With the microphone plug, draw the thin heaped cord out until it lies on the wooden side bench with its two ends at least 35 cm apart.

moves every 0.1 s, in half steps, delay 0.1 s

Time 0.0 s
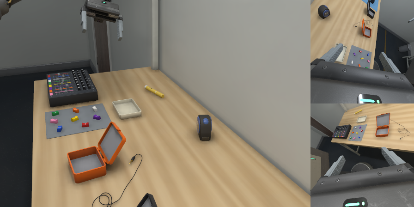C525 R393551365539558571573527438110e324541282 L458550484510564424412471463110e391509567

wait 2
L500500502
L501504506500498498500
L502506512497498496500
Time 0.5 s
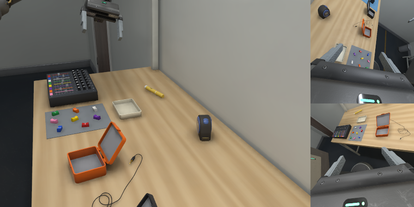C525 R393551365539558571573527438110e324541282 L458550484510564424412471463110e391509567

L503508516497498496500e490512510
L505512517497498495500e488512511
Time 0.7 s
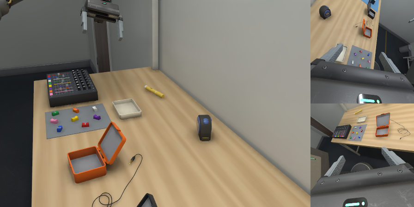C525 R393551365539558571573528438110e324541282 L458551485512563424412471463110e390511568

L505514517497498495500e488518513
L505518517495498493500e489528515
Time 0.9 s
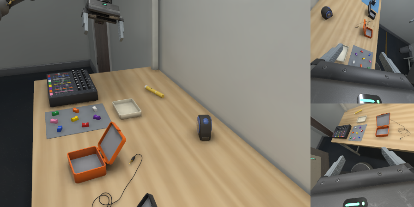C525 R393551365539558571573528438110e324541282 L459552487513562423411473463110e389512569

L505522517495498493500e487532517
L505524515494498491500e489536515
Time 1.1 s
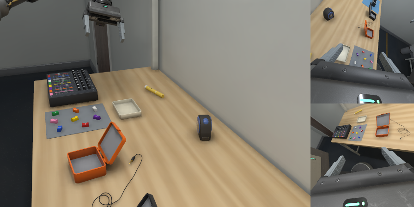C525 R393551365539558571573528438110e324541282 L459554489515561422411474462110e388515570

L506528511492498491500e490538512
L507530503492500491500e496540509
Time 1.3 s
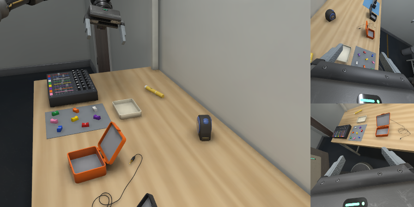C525 R393551365539558571573528438110e324541282 L460556491518558421411476462110e386519572

L507534495494502491500e503546505
L506534487494504491500e507550505
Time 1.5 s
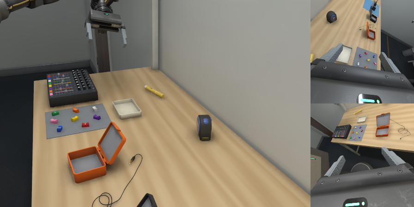C525 R393551365539558571573528438110e324541282 L461559491520555419410478463110e386523573

L506534478494506491500e513546502
L506532470494508489500e517540495
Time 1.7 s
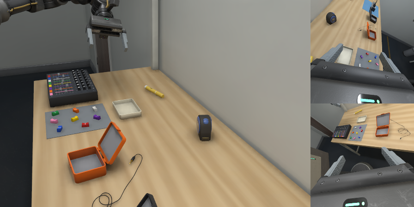C525 R393551365539558571573528438110e324541282 L461563490520553417409480465110e386529573

L505534462496508489500e523540491
L503530455498510488500e524542487
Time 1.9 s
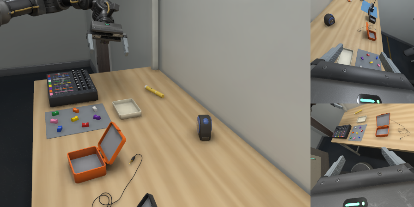C525 R393551365539558571573527438110e324541282 L462567487520550416407483468110e388533573

Re500500498 L504524448497512486500e529532484
L501522445499514486500e531526482
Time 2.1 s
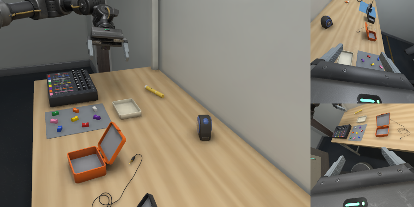C525 R393551365539558571573528438110e324541282 L462570482519548414405487472110e391538572

L501518443501514485500e535518479
Re500500498 L501516443501514485500e536512476
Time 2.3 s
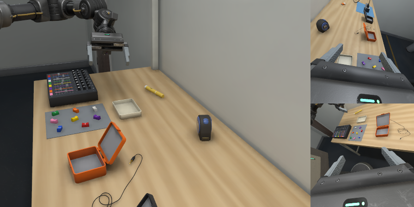C525 R393551365539558571573528438110e324541282 L463573476517547413403492477110e394540569

L501512445503514485500e536506476
L498510449506514487500e532502475
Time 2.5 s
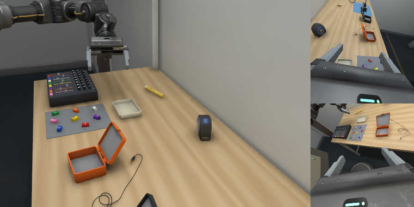C525 R393551365539558571573528438110e324541282 L463574470515546413402497482110e398542567

L497506452506514487500e530496476
L497504456506514487500e530490476
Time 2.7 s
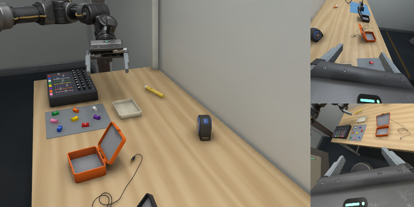C525 R393551365539558571573528438110e324541282 L463576464513547413401503487110e402542564

L498502462506512487500e526488478
L500500467506510487500e525486483
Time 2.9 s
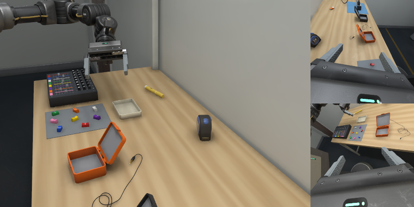C525 R393551365539558571573528438110e324541282 L462576459510548413401508493110e405541561

L499500474506508489500e517484484
L500500480506508491500e517488484
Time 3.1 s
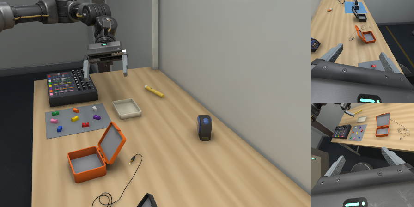C525 R393551365539558571573528438110e324541282 L462576456509550414401513497110e408540559

L499500484504506491500e513488491
L500500488503504493500
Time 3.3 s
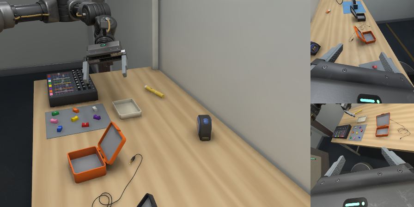C525 R393551365539558571573528438110e324541282 L462576453509551414401517500110e410538558

hold
L500500498
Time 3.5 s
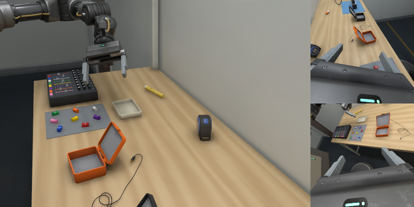C525 R393551365539558571573528438110e324541282 L462576452509552415402519502110e411537557

hold
hold
L509506486506506499491
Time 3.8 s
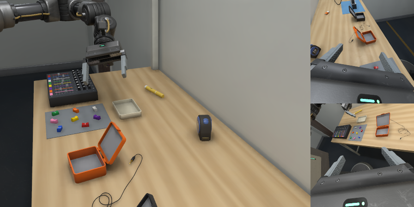C525 R393551365539558571573528438110e324541282 L462576452509552415402520502110e411537557

L521514471510514498476
L534522455514520497500
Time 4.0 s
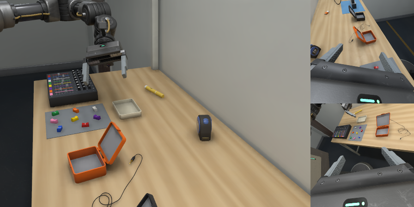C525 R393551366539558571573527438110e324541282 L463577451508553416402520504106e412537555

L544530444518524496478
L547534440520526496500
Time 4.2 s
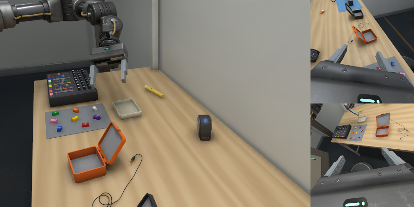C525 R393551365539558571573527438110e324541282 L466579446502557418403520512086e418536548

L547534438522528496480
L547534440522528496500
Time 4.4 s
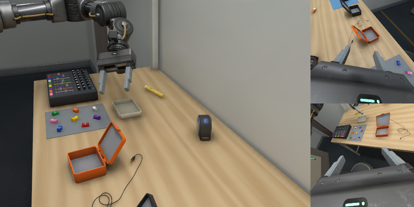C525 R393551365539558571573527438110e324541282 L472583440495562422405521523070e426534537

L549532439519526494480
L549534439522526496500
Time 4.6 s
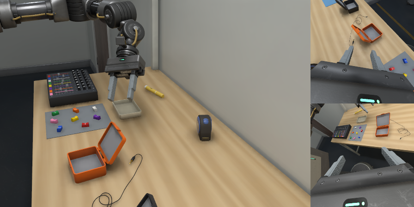C525 R393551365539558571573527438110e324541282 L477586433487568428408520535052e433531522

L548536442522526496485
L544538442520524496500
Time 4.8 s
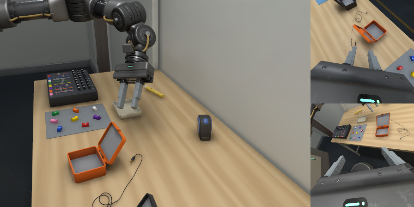C525 R393551366539558571573527438110e324541282 L482590427481573435412518545035e437528505

L536540446517522495500
L518540458511514496500
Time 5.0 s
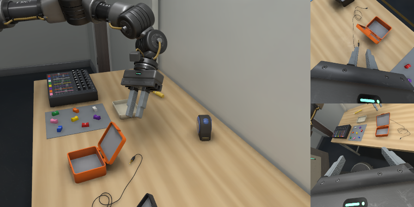C525 R393551365539558571573527438110e324541282 L486594421477578442417515554023e438528483

L500540471
L495534487
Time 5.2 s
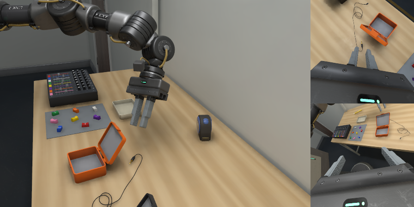C525 R393551365539558571573528438110e324541282 L489598415474581447421514560023e437532469

L497522495
L499510496
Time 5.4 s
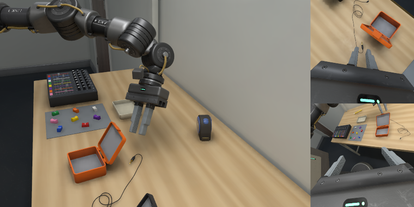C525 R393551365539558571573528438110e324541282 L488602414474581447421514560023e437534467

hold
hold
